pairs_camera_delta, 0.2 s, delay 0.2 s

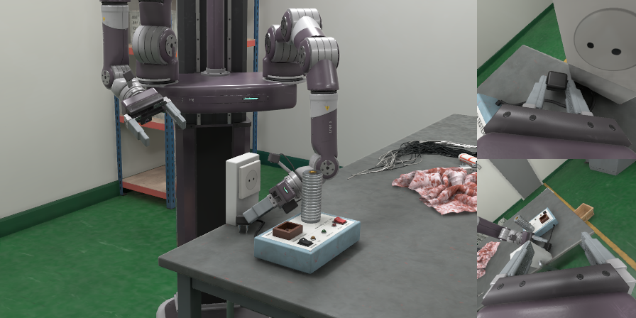R -182 -68 1584, 60 65 -46, -80 42 -44, 94. L 29 143 1614, -82 56 -3, 7 14 99, 39. Camera 615, 1 -96 -27

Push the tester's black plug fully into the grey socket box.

R: position x=+0 y=+0 z=-1 | L: position x=+4 y=-9 z=-3 rotation rx=-4.0 ry=+1.8 rz=-2.8 grip=-10
